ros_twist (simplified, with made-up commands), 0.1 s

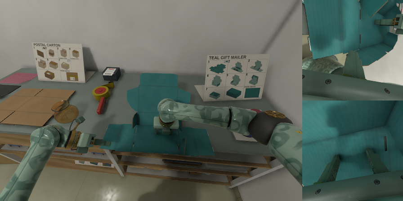R 468 -32 856, 12 1 -99, 3 -100 0, 60. L 362 223 898, 24 -74 -63, -23 -68 70, 0. Base. Head 5 43. Camera 143 8 1390, 73 6 -69, 9 -100 0

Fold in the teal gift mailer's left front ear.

right_twist: {linear: {x: 0.000, y: 0.000, z: 0.000}, angular: {x: 0.00, y: 0.00, z: 0.00}}
right_gripper: {position: 0.060}
left_twist: {linear: {x: -0.139, y: -0.114, z: -0.033}, angular: {x: -0.02, y: -0.38, z: -0.04}}
left_gripper: {position: 0.000}
cmd_vel: {linear: {x: 0.000, y: 0.000}, angular: {z: 0.00}}
head: {pan: 0.00, tilt: 0.00}
